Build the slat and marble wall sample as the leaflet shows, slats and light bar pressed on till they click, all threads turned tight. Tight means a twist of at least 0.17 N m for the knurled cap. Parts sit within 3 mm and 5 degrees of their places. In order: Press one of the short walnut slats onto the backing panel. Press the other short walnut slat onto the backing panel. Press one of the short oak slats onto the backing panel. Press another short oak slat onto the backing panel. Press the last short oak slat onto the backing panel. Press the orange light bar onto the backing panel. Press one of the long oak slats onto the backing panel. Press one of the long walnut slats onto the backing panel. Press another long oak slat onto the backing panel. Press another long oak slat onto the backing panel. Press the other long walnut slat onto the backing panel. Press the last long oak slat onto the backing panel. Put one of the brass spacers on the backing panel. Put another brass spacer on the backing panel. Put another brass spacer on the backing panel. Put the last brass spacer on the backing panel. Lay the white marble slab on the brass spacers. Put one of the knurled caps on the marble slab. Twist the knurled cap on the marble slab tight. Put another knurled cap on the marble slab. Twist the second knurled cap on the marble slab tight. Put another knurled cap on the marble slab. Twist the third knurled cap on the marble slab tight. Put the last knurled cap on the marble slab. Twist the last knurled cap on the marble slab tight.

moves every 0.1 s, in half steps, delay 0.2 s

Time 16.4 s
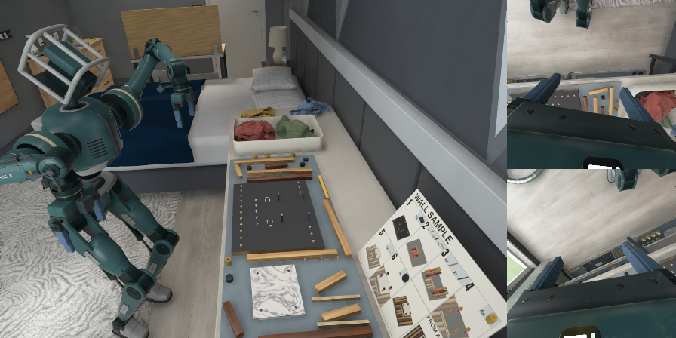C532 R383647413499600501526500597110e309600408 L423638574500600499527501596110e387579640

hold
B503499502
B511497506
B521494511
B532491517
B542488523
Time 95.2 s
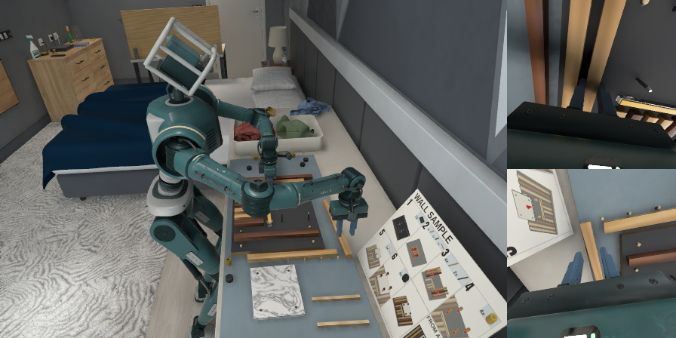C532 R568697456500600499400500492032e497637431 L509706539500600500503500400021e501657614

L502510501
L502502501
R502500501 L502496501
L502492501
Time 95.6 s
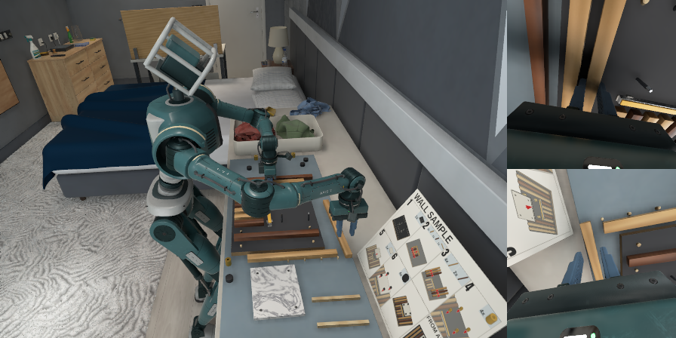C532 R568697456500600499400500492032e497637431 L509706539500600500503500400021e501658613

hold
hold
L502492501500500500510
L502492501500500500505
hold
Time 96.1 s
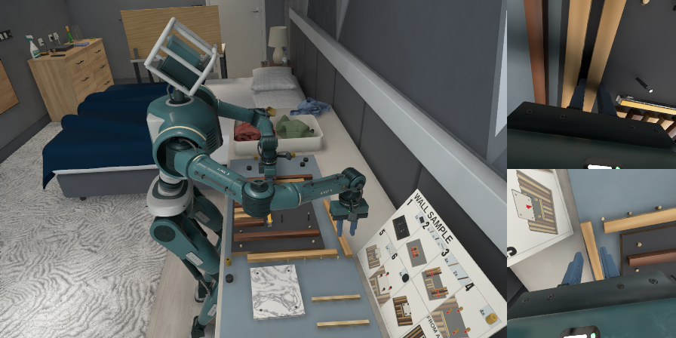C532 R568697456500600499400500492032e497637431 L509706539500600500503500400021e501658614

hold
R499502510 L500488500
R498502533 L503464503
R496504560 L524450515500500500506
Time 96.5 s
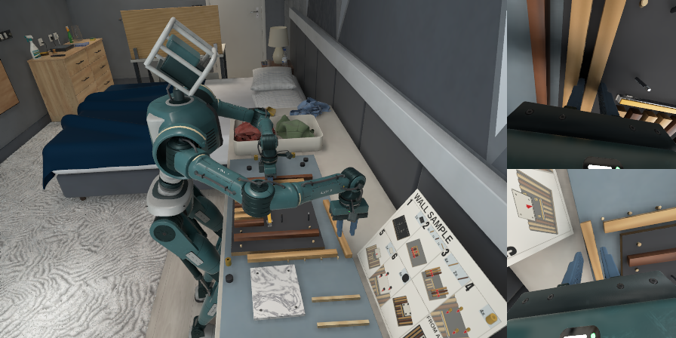C532 R568697456500600499400500492032e497637431 L509705539500600500503500400026e501657614

R496510581 L558456540
R495522588 L585468557
R495534580 L596478567
R496540554 L596490567
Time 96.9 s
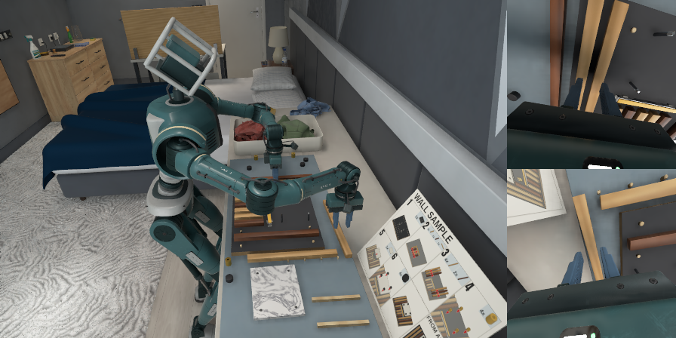C532 R567699470500600499400500492032e500639435 L517696544500600500503500400032e502652616

R498542524e504516514 L597502565
R500538506e502510507 L585512557
R502532501 L566518546
R500520500 L542516531
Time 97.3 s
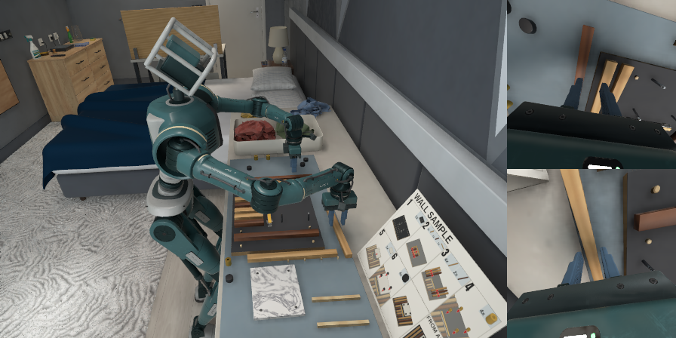C532 R566707479500600499400500492032e503643440 L538694558499600499503499400032e501647623

L519510514
R500502500501500498468
R500500500
hold
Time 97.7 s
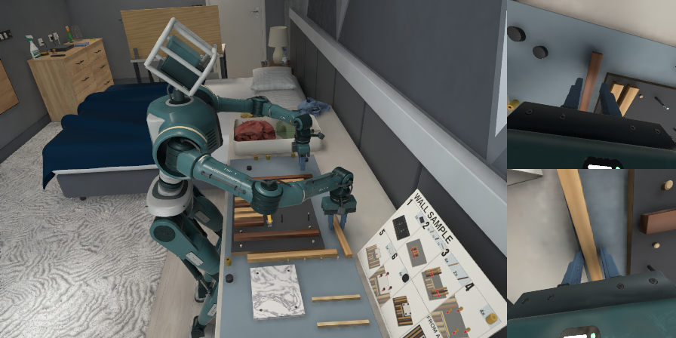C532 R566711479500600499400500492032e503644441 L546697564500600499503499400032e501647624

hold
hold
hold
R498486499500498500500
R496462499500496500500
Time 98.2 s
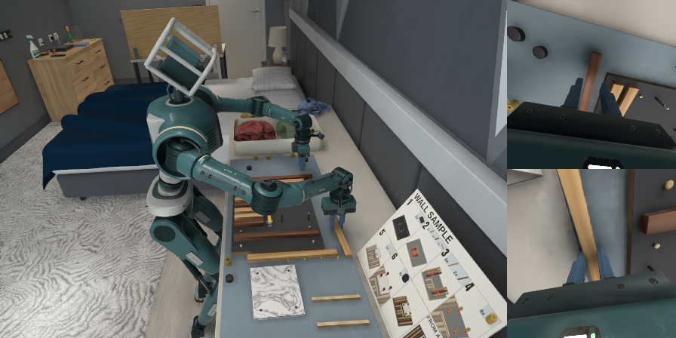C532 R566711479500600500400500492021e503644441 L545697564500600499503499400032e501647624

R483442498500486500500
R462436499500470503500
R447440497500458503500
R439452497500452500500
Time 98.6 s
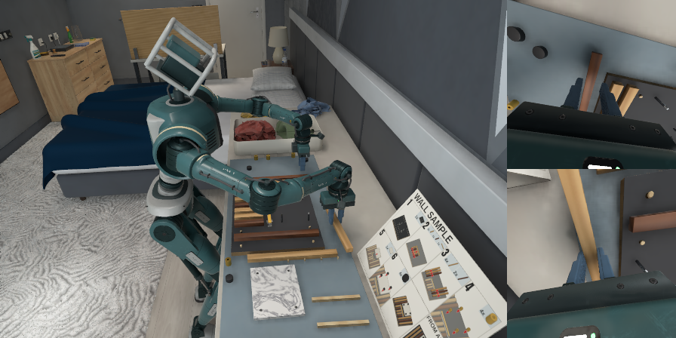C532 R564702479500600500401500484021e502641438 L545697564500600499503499400032e501647624

R436464498500448500500
R433474495500446503500e466480457
R433480495500446503500
R432484497500446500500
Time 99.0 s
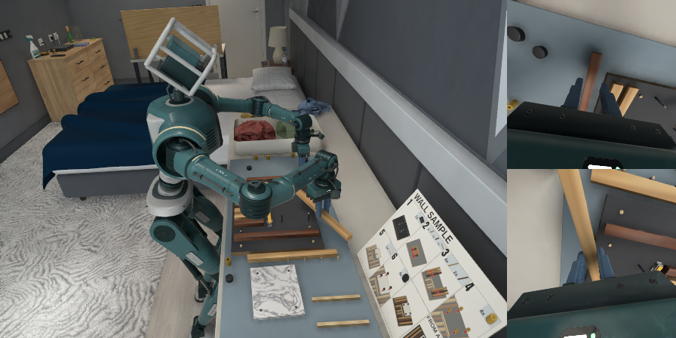C532 R551693478500600500413500450021e496637429 L545697564500600499503499400032e501647624

R432490497500446500500
R432496497500446503500
R433500498500448503500
R432504497500446500500
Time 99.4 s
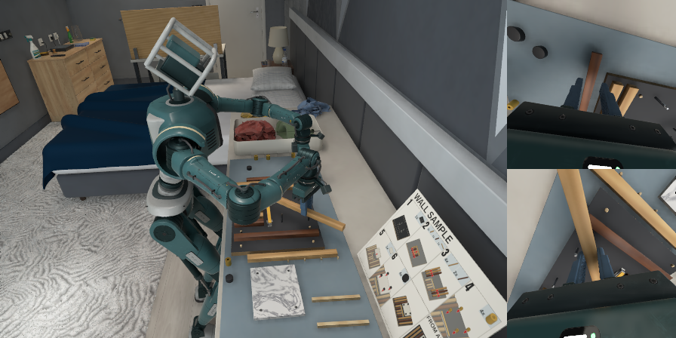C532 R536690477500600500440500420021e488634421 L545697564500600499503499400032e501647624

R433512495500446500500
R434520496499448502500
R439530497500452503500
R449538498502460501500
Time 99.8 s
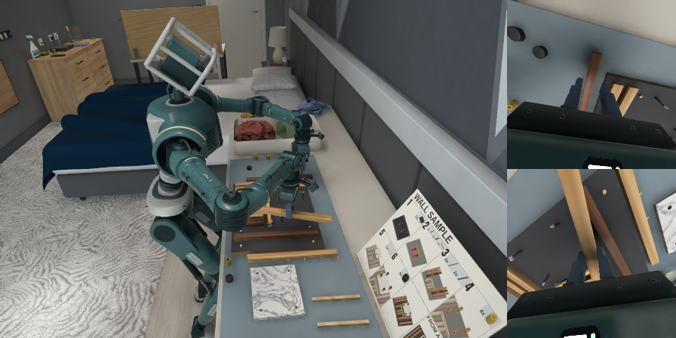C532 R521692476500600500476500403021e480634415 L545697564500600499503499400032e501647624

R464544498500472500500
R482544500500484500500
R493532499
R498514499
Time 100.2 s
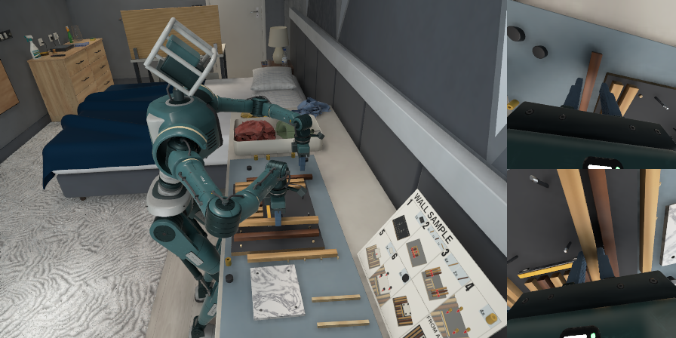C532 R512700476499600500503500400021e475637412 L545697564500600499503499400032e501647624

hold
hold
R500502500
R500506500
R500510500
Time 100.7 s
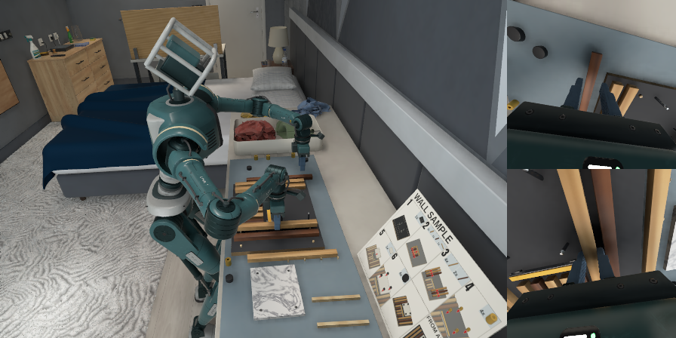C532 R511703476499600500504500400021e474638412 L545697564500600499503499400032e501647624

R500510500
R500510500
R500508500
hold
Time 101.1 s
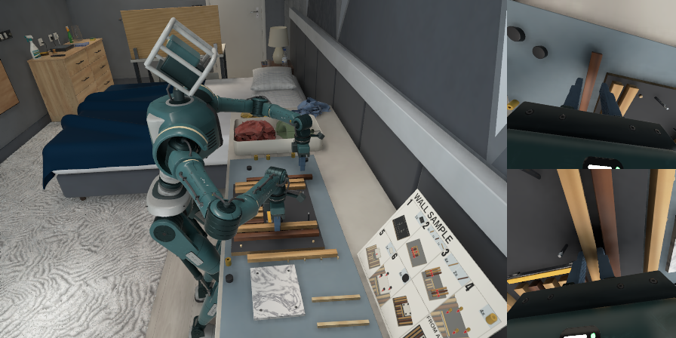C532 R511705476499600500503500400021e475639412 L545697564500600499503499400032e501647624

hold
hold
R500504500
R500510500
R500514500e503496500
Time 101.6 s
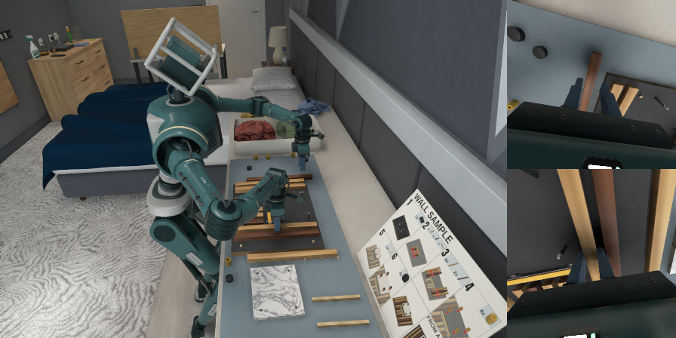C532 R511706476499600500504500400021e475639412 L545697564500600499503499400032e501647624

R500520500 L500500500
hold
hold
R500510500
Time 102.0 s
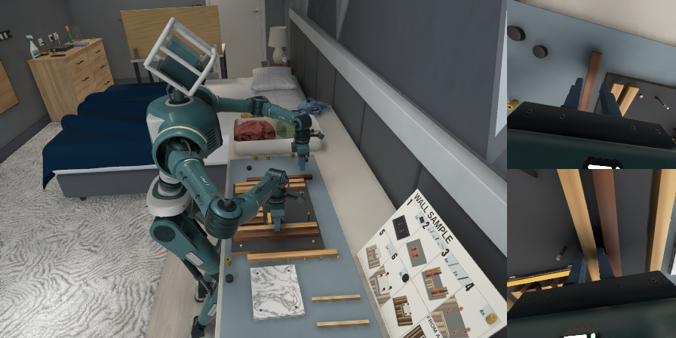C532 R511707476499600500503500400021e475638412 L545697564500600499503499400032e501647624

R500502500
R500496500
R500492500
hold
hold
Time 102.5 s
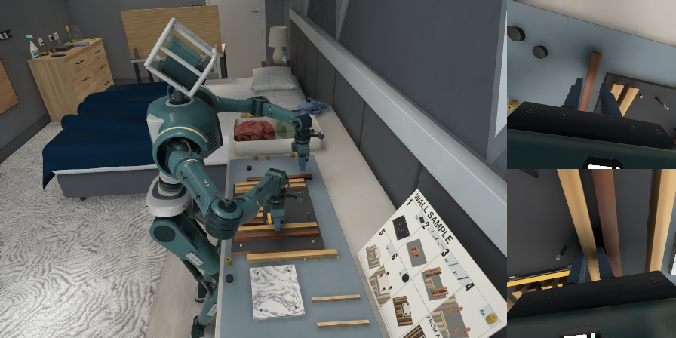C532 R511707476499600500503500400021e475638412 L545697564500600499503499400032e501647624

R500492500500500500510
R500492500500500500505
hold
hold
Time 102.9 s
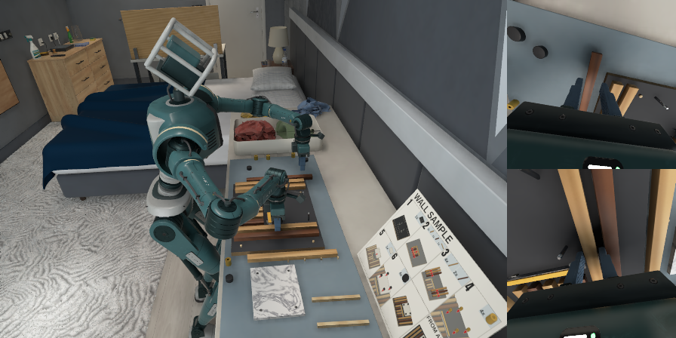C532 R512706476500600500504500400029e475638412 L545697564500600499503499400032e501647624

R501488498 L487502500
R503462497 L467502498
R524450481 L443504499
R558454455 L419510499
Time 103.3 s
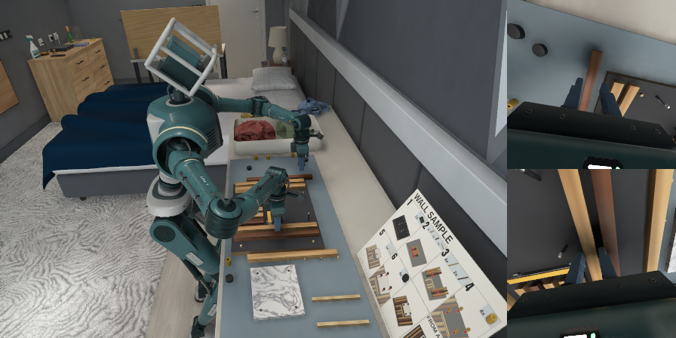C532 R512704476500600500503500400026e475637412 L544697564500600499503499400032e500647625

R581466433 L412522498
R591478425 L423534497
R595492423 L446540498
R594504425 L474544499
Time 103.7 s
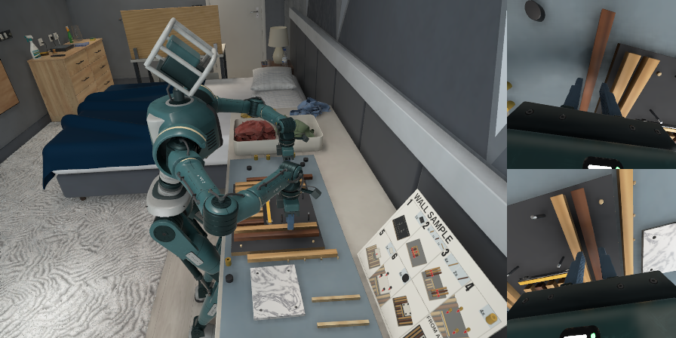C532 R525695465499600500503500400026e474634411 L527700563501600500503500400032e496650631

R583514431 L494540500
R565520445498498499500 L498532499
R543518466 L500518500
L499508502
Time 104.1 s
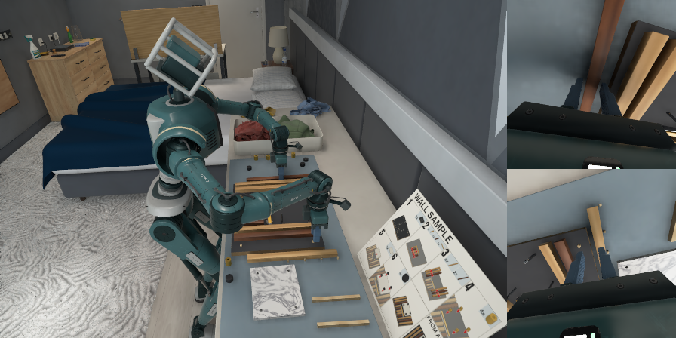C532 R543696450499600501504501400026e478634413 L522709563500600500503500400032e493655633

R504502498 L500502500500500500468
hold
R500502500
hold
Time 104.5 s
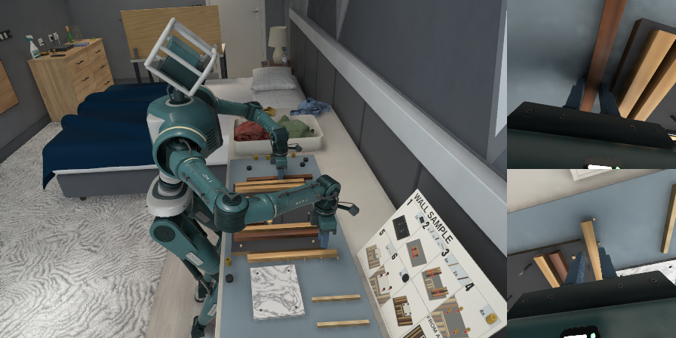C532 R547697447500600500504500400026e480635415 L522711563500600500503500400024e493656633

hold
R500500500
L500486497
L498460493
L491438471
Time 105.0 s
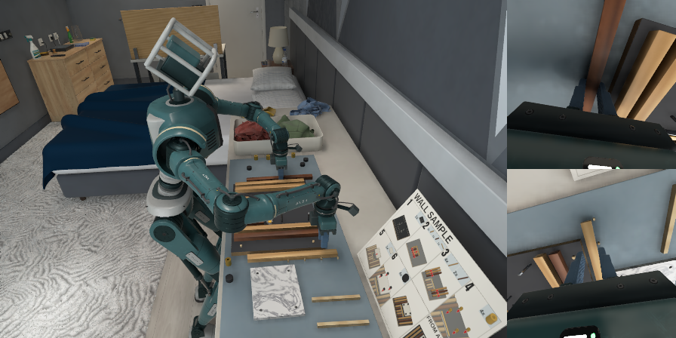C532 R547698447500600500504500400026e480635415 L522711563500600500503500400021e493656633

L480428441
L469438410
L462460391
L463488389
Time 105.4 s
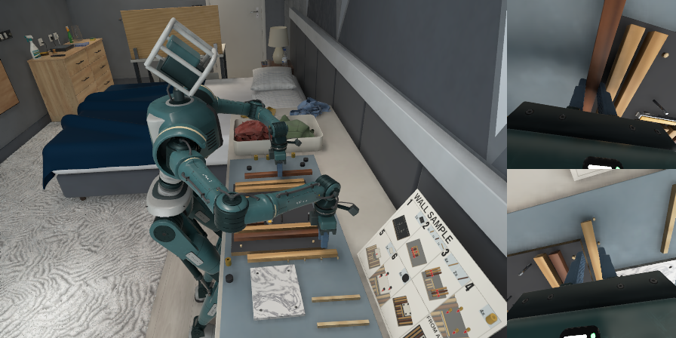C532 R547697447500600500504500400026e480635415 L520699557500600500503500400021e497652628

L469516404
L478536434
L487544465
L495534488
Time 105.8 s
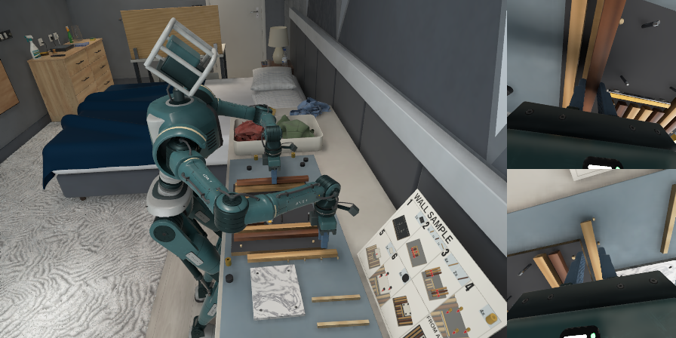C532 R547698447500600500504500400026e480635415 L512696534500600500503500400021e504653608

L498516499
hold
hold
hold
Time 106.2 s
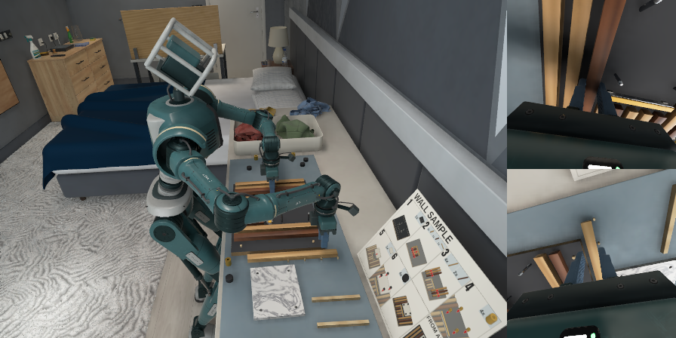C532 R547697447500600500504500400026e480635415 L511703530500600500503500400021e503656604

L500502500
L500506500
L500510500
L500510500
L500510500
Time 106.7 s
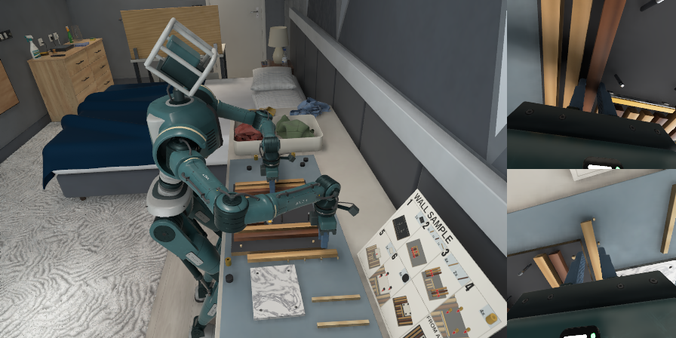C532 R547698447500600500504500400026e480635415 L511704530500600500503500400021e503657604

L500508500
hold
L500502500
hold
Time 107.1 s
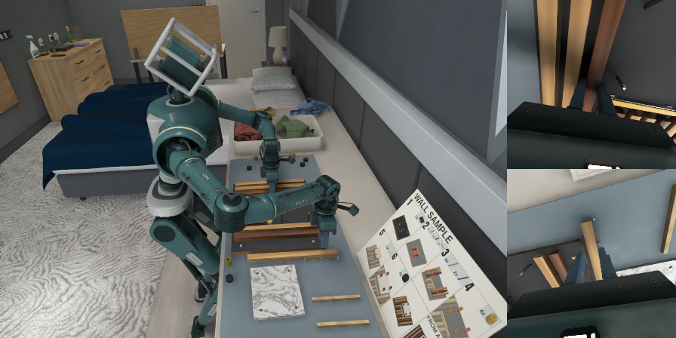C532 R547698447500600500504500400026e480635415 L511705530500600500503500400021e503658604

hold
L500504500
L500508500
L500514500
L500520500
L500522500
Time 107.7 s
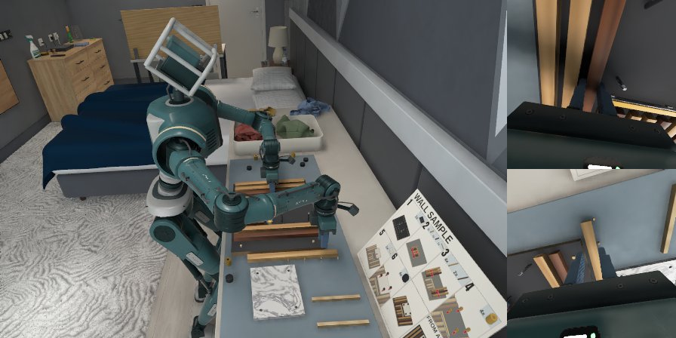C532 R547697447500600500504500400026e480635415 L511706530500600500503500400021e503658605

L500518500
L500510500
L500502500
L500496500
L500492500
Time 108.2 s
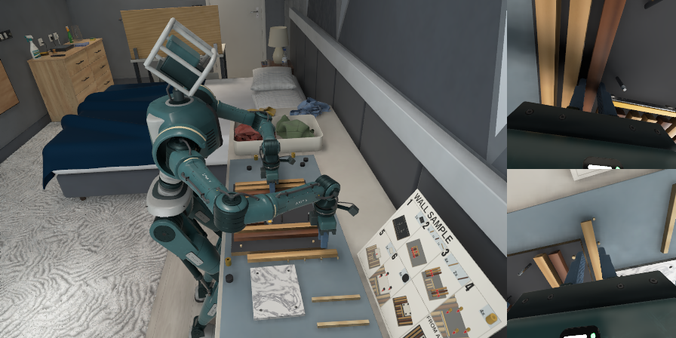C532 R547698447500600500504500400026e480636415 L511706530500600500503500400021e503658604

hold
hold
L500492500500500500510
L500492500500500500505
hold
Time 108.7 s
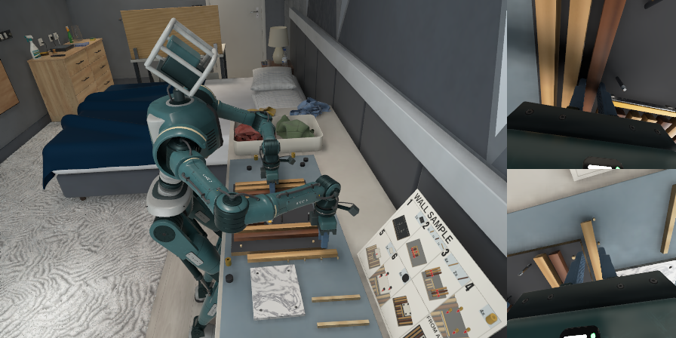C532 R547698447500600500504500400026e480636415 L511706530500600500503500400022e503658605

hold
R486502498 L502488504
R460502492e470488480 L504466511
R431506485 L511456536499500502504
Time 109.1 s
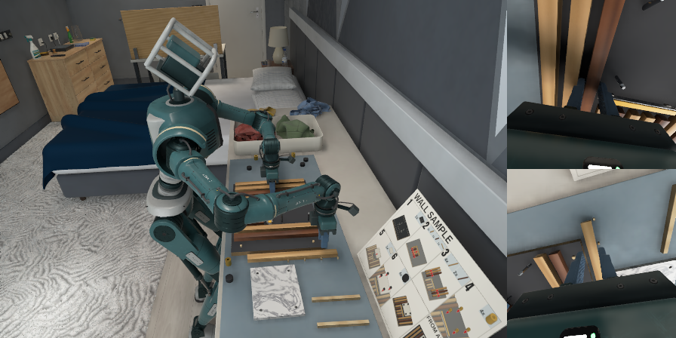C532 R547698447500600500504500400026e480635415 L511705530500600500503500400026e503657605

R409514483 L527462576
R411526484 L538476606
R431532488 L543484619
R458532493 L544490620
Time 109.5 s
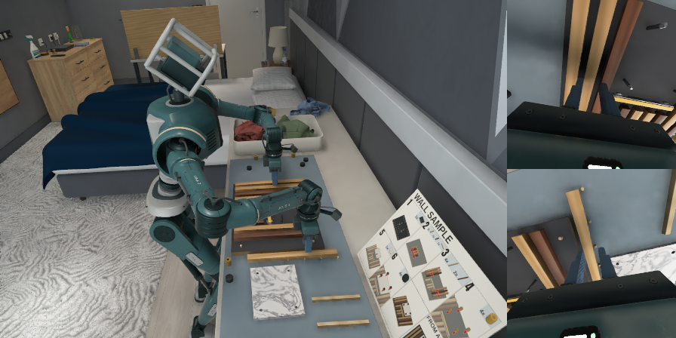C532 R531700444500600500504500400026e469634408 L515697541500600499503499400030e503654612

R479530497 L544492620
R493526499 L544496620
R498520499 L544498620
R501512498 L544502620
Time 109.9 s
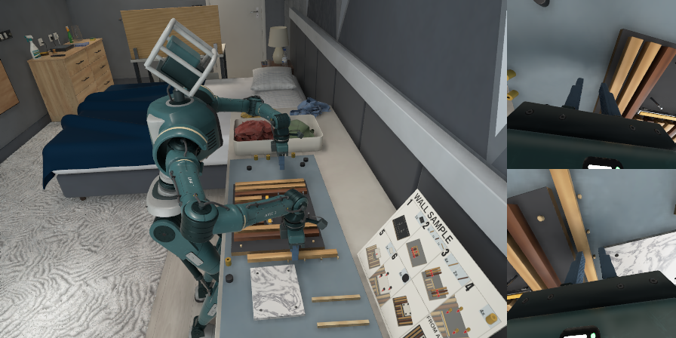C532 R523707443500600500504500400026e461634405 L524694567500600499503499400030e495650634

R501504498 L543504619
R501504496 L543510619
L543514616503500500500
R500504494 L539516605
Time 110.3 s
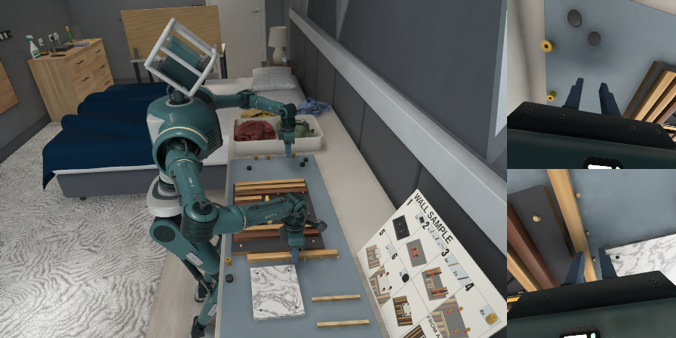C532 R523708443500600500504500400026e461634405 L534695593500600498503498400030e485646648

L530514581
R500496500 L520510554
R500484503 L510504525
R504472511500500500500
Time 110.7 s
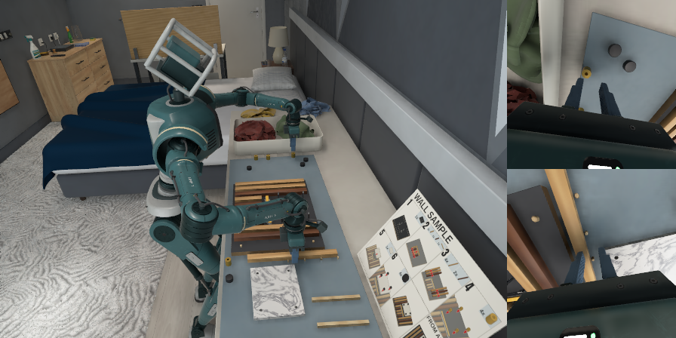C532 R523708442500600500504500400026e461634405 L541698613500600499503499400030e478645654

R503468521
R502476523
hold
hold
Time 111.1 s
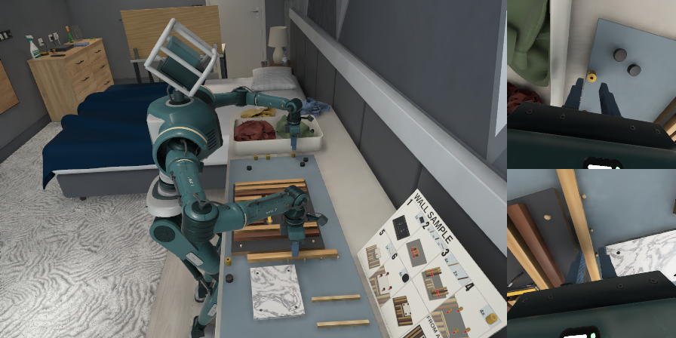C532 R524703445499600500504500400026e461633405 L542698615500600499503499400030e478644654

hold
hold
R502512501
R500522503
R500524503
